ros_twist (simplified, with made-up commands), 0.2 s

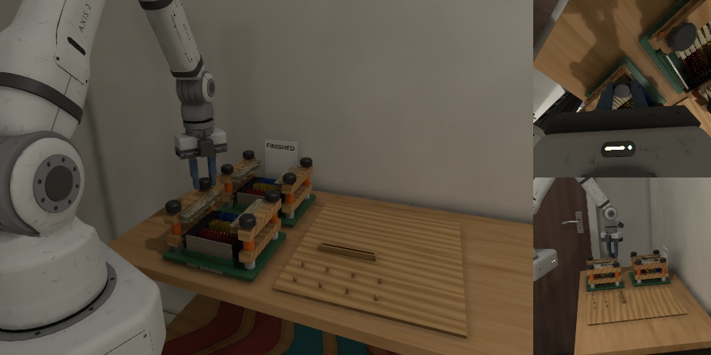R 477 215 130, 0 0 -100, 95 -32 0, 30. Camera -41 -498 491, 66 65 -38, 69 -72 -2

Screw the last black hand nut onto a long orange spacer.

twist: {linear: {x: 0.001, y: 0.000, z: -0.001}, angular: {x: 0.04, y: -0.02, z: -2.00}}
gripper: {position: 0.000}
